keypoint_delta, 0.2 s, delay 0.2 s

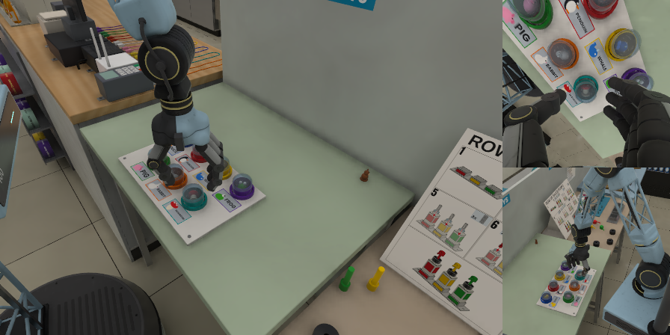R -129 463 507, 3 100 0, 99 -3 12, 72, tips 0 -49 176, 30 46 178, 0 47 179, -30 46 178. Base. Camera 548, 2 65 76, 100 -2 0

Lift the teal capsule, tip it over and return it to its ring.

R500503500496500500505500501t500500500i500500500m500500500r500500500 B500500500
